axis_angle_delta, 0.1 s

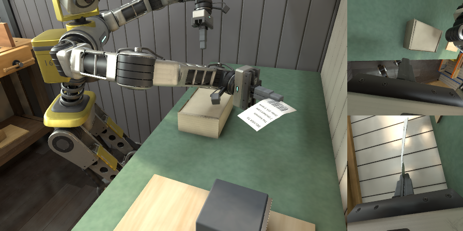R 613 -436 180, 58 -82 1, 0 0 -100, 0. L 491 -10 202, -6 -45 -89, -45 -78 42, 0. Base. Camera 335 -994 492, 2 85 -52, 100 -5 -4

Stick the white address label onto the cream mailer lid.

right position: 2.0 2.6 0.0; rotation: 0.09 0.07 0.99 2.5; gripper: 0.0
left position: 0.2 2.0 0.0; rotation: 0.02 0.02 1.00 2.0
base: -0.2 0.0 -2.1
